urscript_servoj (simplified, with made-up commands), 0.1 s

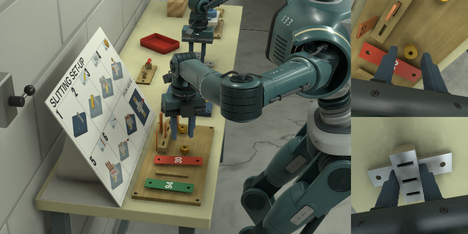R joints 100 71 -115 111 -92 74 -50, 402 -346 25, 0 1 -100, 100 -1 0, 30. L joints 103 59 -110 123 -90 79 -2, 376 232 70, 1 0 -100, -91 -41 -1, 37. Torso joints 386. Base. Camera 216 1493 891, 12 -85 -52, -99 -15 1
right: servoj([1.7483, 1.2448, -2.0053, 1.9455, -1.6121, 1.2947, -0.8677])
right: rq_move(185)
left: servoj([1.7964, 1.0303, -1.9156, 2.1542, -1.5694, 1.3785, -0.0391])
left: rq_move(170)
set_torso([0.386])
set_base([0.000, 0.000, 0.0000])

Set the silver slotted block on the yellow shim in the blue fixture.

right: servoj([1.7953, 1.2460, -1.9635, 1.9753, -1.5734, 1.3674, -0.8459])
right: rq_move(204)
left: servoj([1.7641, 1.0519, -1.9353, 2.1694, -1.6137, 1.3521, -0.0376])
set_base([0.000, 0.000, 0.0001])
